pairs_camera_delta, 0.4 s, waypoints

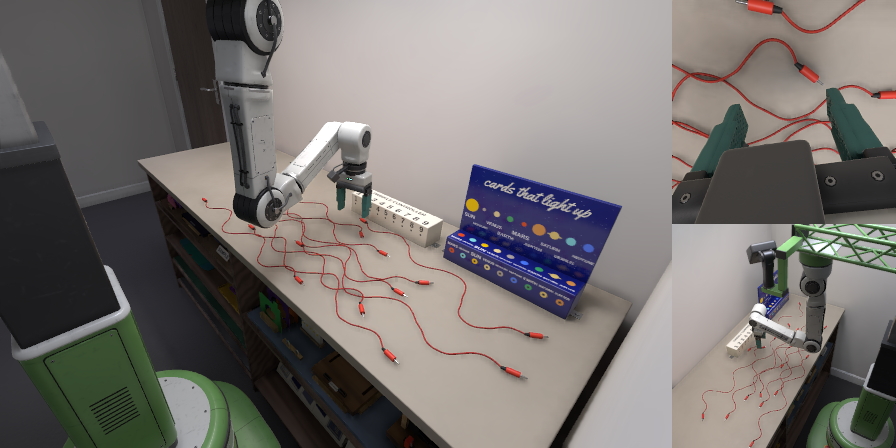R 53 -46 1067, -1 87 49, 82 29 -50, 78. Base. Camera 576, 0 -87 -50

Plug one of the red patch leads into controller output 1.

position x=+8 y=-6 z=+16 rotation rx=+0.5 ry=-15.1 rz=-8.8 grip=-58
